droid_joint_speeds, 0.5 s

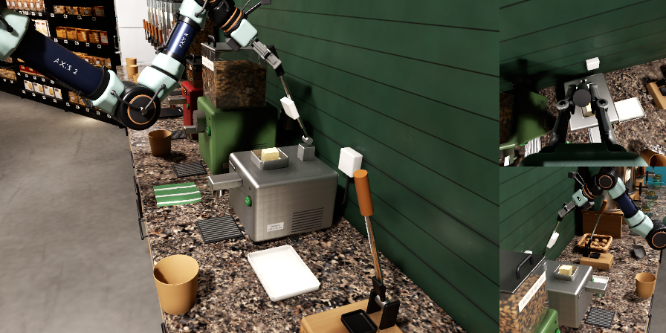R joints -21 44 102 -20 -99 -158, 618 152 494, 76 -8 -65, -18 -98 -10, 22. Torso joints 513. Camera 220 -753 644, 32 85 -42, 94 -34 3

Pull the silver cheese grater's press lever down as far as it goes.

[-0.13, -0.81, 0.68, -0.06, 0.40, 0.16, 0.88, 0.000]
